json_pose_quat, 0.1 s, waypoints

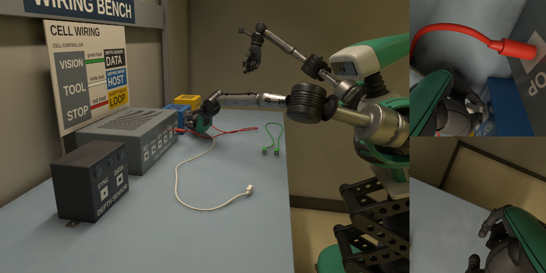R 641 -448 220, 32 67 -67, -1 -71 -71, 16, tips 17 25 107, 17 69 108, 7 44 74, -10 40 66, -21 39 59. L 811 -4 51, 75 -66 -6, 19 13 97, 0, tips 8 -43 122, 17 -58 126, 6 -45 63, -11 -43 56, -22 -42 51. Base. Camera 471 1158 370, 22 -93 -30, -97 -23 0
{"right": {"position": [0.641, -0.448, 0.220], "rotation": [0.377, -0.912, 0.067, -0.148], "gripper": 0.016, "thumb": [0.017, 0.025, 0.107], "index": [0.017, 0.069, 0.108], "middle": [0.007, 0.044, 0.074], "ring": [-0.010, 0.040, 0.066], "little": [-0.021, 0.039, 0.059]}, "left": {"position": [0.811, -0.004, 0.051], "rotation": [0.652, 0.625, 0.373, 0.213], "gripper": 0.000, "thumb": [0.008, -0.043, 0.122], "index": [0.017, -0.058, 0.126], "middle": [0.006, -0.045, 0.063], "ring": [-0.011, -0.043, 0.056], "little": [-0.022, -0.042, 0.051]}, "base": [0.000, 0.000, 0.000]}

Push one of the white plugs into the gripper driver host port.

{"right": {"position": [0.642, -0.449, 0.219], "rotation": [0.376, -0.912, 0.065, -0.148], "gripper": 0.017, "thumb": [0.017, 0.025, 0.106], "index": [0.017, 0.068, 0.108], "ring": [-0.010, 0.040, 0.065]}, "left": {"position": [0.817, -0.004, 0.058], "rotation": [0.634, 0.630, 0.409, 0.184], "thumb": [0.019, -0.072, 0.108], "index": [0.023, -0.024, 0.108], "little": [-0.021, -0.041, 0.052]}}
